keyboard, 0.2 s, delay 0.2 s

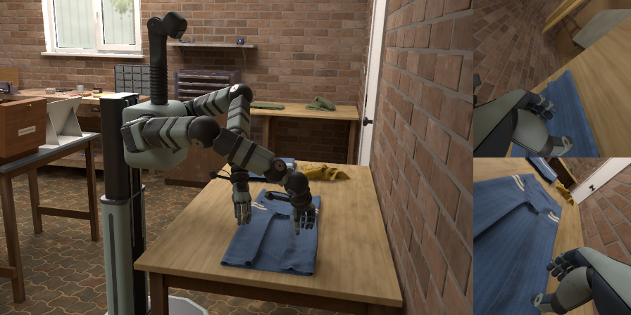R 212 558 1241, 0 100 0, 49 0 87, 40, tips 13 13 104, 18 66 105, 3 66 105, -10 66 102. L 19 557 1308, 0 100 0, -22 0 98, 41, tips 13 -12 105, 17 -66 106, 3 -66 105, -10 -67 103. Base. Camera 1438, 1 26 97, 100 -2 0

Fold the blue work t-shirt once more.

R> d1 w7 q3 L> a7 f2 s15 e1 x1
